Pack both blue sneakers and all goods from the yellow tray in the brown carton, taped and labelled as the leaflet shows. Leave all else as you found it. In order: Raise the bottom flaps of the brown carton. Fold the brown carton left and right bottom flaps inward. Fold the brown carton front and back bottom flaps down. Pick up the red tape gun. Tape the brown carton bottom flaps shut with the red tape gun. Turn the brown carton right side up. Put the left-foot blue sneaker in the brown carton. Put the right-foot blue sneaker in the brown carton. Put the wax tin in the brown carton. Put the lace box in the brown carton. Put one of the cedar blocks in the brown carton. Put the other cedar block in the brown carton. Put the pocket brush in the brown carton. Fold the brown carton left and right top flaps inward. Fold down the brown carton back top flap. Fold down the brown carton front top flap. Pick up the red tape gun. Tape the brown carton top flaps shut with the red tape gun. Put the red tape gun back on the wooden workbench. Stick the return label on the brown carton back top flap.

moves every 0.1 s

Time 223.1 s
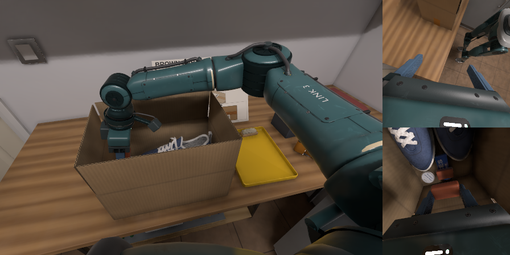C542 R449606329480598495523500403059e536537333 L376562276553582523540500408109e371541196 E477542

R493546498
R496536499
R498527500
R499522500
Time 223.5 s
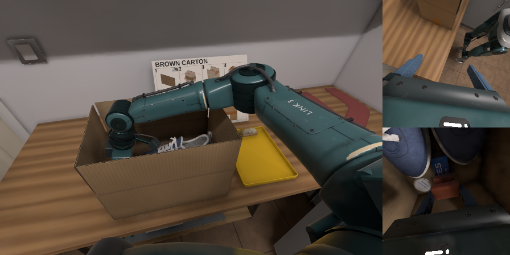C542 R447621328479598495523500403059e532547332 L376561276553582523540500408109e371541196 E477542

R499519500
R499512500e498502499
Re498498500 Le500497499
hold
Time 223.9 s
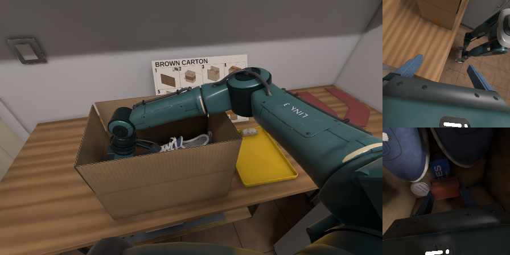C542 R447625328479598495523500403059e531549332 L376561276553582523540500408109e371540196 E477542

hold
hold
R500500500500501500512
hold
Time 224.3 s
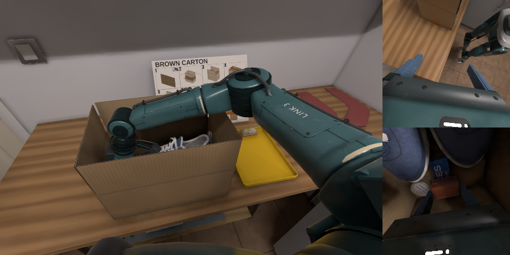C542 R447625328479598496522500403068e531549332 L376561276553582523540500408109e371540196 E477542

R500500500500500500500
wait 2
R500500500
R501497500
R502480501
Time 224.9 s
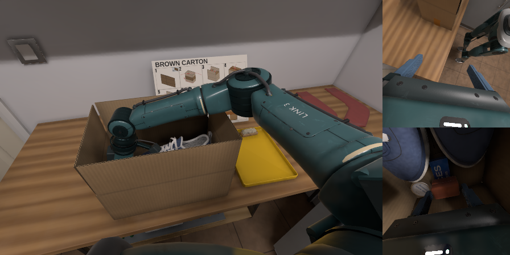C542 R447624328479598495523500403071e531549332 L376561276553582523540500408109e371540196 E477542

R504462502
R507448503
R510442503e513468503
R515439505e518465502
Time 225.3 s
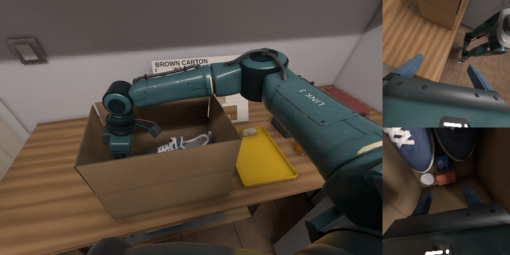C542 R450604330479598496522501403071e536538333 L376561276553582523540500408109e371540196 E477542

R522440506
R535447508
R546455511
R553462512
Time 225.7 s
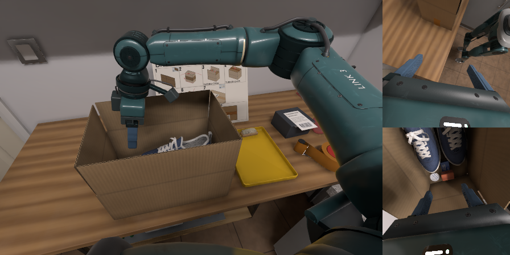C542 R464581333479598496522501402071e551527334 L376562276553582523540500408109e371540196 E477542

R556467513e553488493
R558471513e554490489
R560476513e553496486
R563483514e553502483
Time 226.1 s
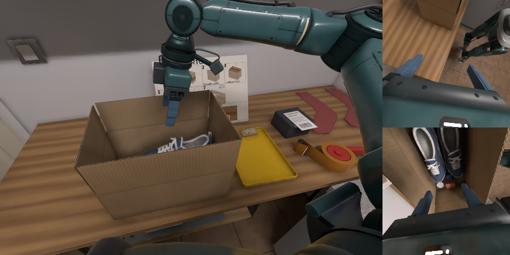C542 R488568339479598496522501402071e574524330 L376562276553582523540500408109e371540196 E477542

R565490514e553507479
R565497515500499500500e550511476
R565504515e546514474
R565508515500501499500e542514472
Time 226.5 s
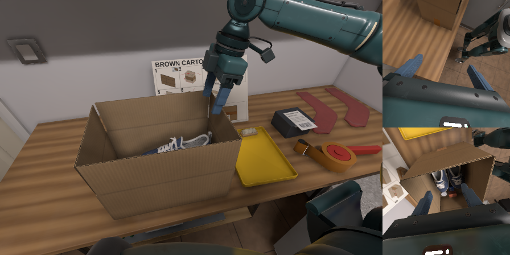C542 R516566346479598496523501403071e596528320 L376562276553582523540500408109e371540196 E477542

R564512517500505499503e537513471
R558519521500512500500
R549525524499520500506
R536528525499525499500
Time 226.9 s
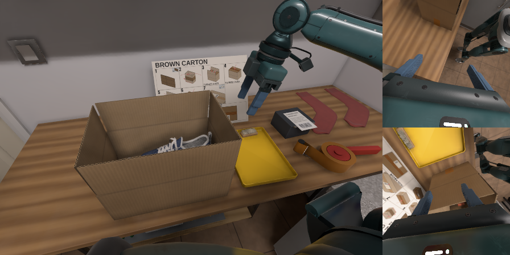C542 R540574354478598499506500400071e610534308 L376562276553582523540500408109e371540196 E477542

R525528524500527499509
R518528522500527499500
R514528521500527499503
R513527520500527500500
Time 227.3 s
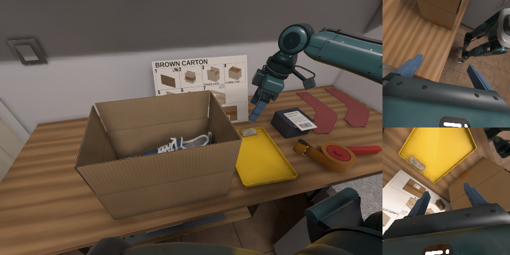C542 R549586364480598507467500406083e612538306 L376562276553582523540500408109e371540196 E477542

R512527520500527500503
R513527520500527500500
R513527520500526500500
R513527520500526500500
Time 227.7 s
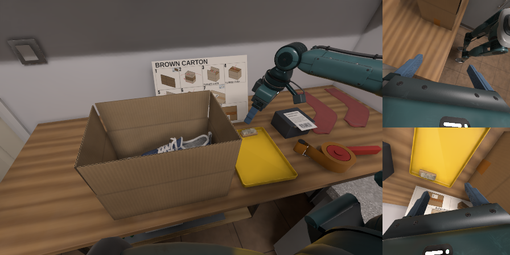C542 R554598373484598514433499426086e612540307 L376562276553582523540500408109e371540196 E477542

R513528520500527500506
R513527520500527500500e493502509
R513527520500527500500e492502510
R513527520500527500500e490503511
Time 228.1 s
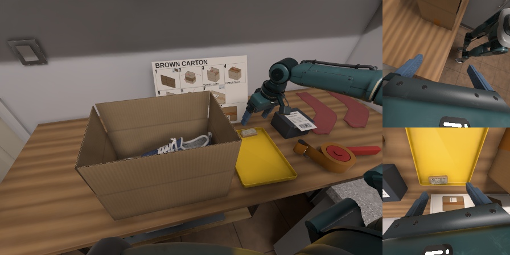C542 R560610382491598519409499458092e608541311 L376562276553582523540500408109e371540196 E477542

R513525518500525500500
R508515511500515499500
R503506503500505499503
hold
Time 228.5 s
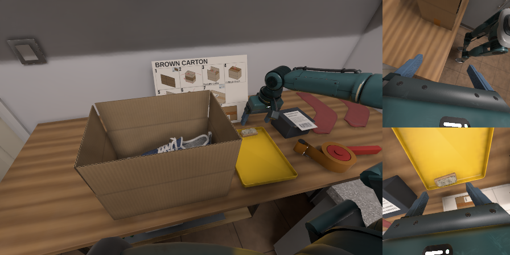C542 R563616386496598520402500481095e605542314 L376562276553582523540500408109e371540196 E477542

hold
hold
hold
R499516503
R499531505
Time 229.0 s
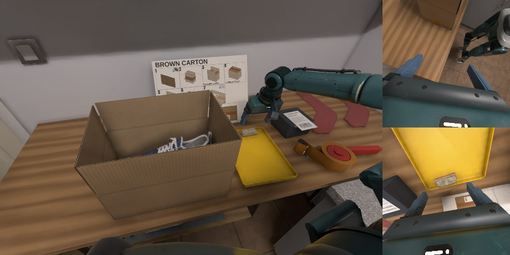C542 R563619387496598520402500481095e604543314 L376562276553582523540500408109e371540196 E477542

R499536506
R500531506
R500526505
R499522504
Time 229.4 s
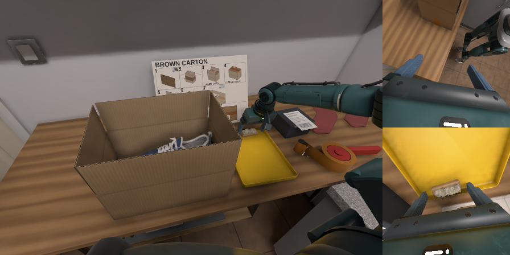C542 R563632389496598520402500480095e600548318 L376562276553582523540500408109e371540196 E477542

R499513503
R500504501
hold
R500500499500500500460
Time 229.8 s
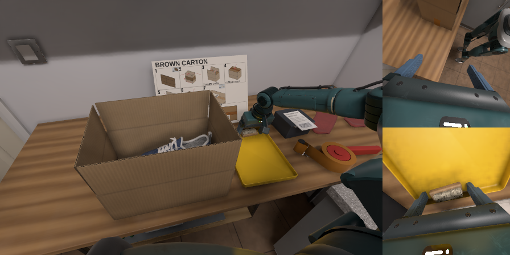C542 R563636390496598520402500480095e598550319 L376562276553582523540500408109e371540196 E477542

R500500500500500500460
R500500500500500500460
R500500500500501500460
R500500500500501500490
